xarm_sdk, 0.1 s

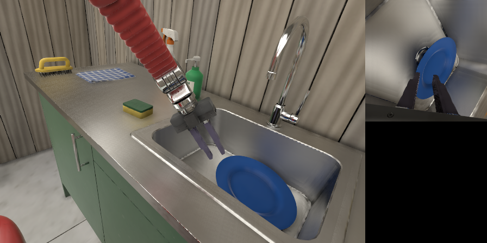R 653 -34 874, 32 -52 -79, 48 -63 61, 30. Camera 192 -282 1243, 67 57 -47, 69 -72 10
arm.set_servo_cartesian([653.3, -34.4, 874.4, 142.6, 2.7, 35.3])
arm.set_gripper_position(201)

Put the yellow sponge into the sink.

arm.set_servo_cartesian([652.1, -29.1, 924.7, 147.4, 5.2, 43.6])
arm.set_gripper_position(466)
